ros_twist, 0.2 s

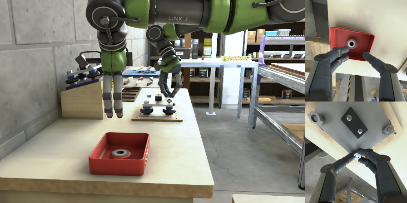R 574 -93 68, 0 -1 -100, 94 -35 1, 6, tips 0 -12 144, 12 11 146, -12 11 146. L 563 367 125, 0 0 -100, 38 -93 0, 32, tips 0 25 145, 12 -25 146, -12 -25 147. Base. Camera 259 896 291, 36 -90 -24, -93 -37 0

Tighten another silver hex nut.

right_twist: {linear: {x: 0.002, y: 0.003, z: 0.001}, angular: {x: 0.00, y: 0.01, z: -1.91}}
right_gripper: {position: 0.000}
right_thumb: {thumb_x: 0.000, thumb_y: 0.000, thumb_z: 0.000}
right_index: {index_x: 0.000, index_y: 0.000, index_z: 0.000}
right_middle: {middle_x: 0.000, middle_y: 0.000, middle_z: 0.000}
left_twist: {linear: {x: 0.000, y: 0.000, z: 0.000}, angular: {x: 0.00, y: 0.00, z: 0.00}}
left_gripper: {position: 0.032}
left_thumb: {thumb_x: 0.000, thumb_y: 0.000, thumb_z: 0.000}
left_index: {index_x: 0.000, index_y: 0.000, index_z: 0.000}
left_middle: {middle_x: 0.000, middle_y: 0.000, middle_z: 0.000}
cmd_vel: {linear: {x: 0.000, y: 0.000}, angular: {z: 0.00}}
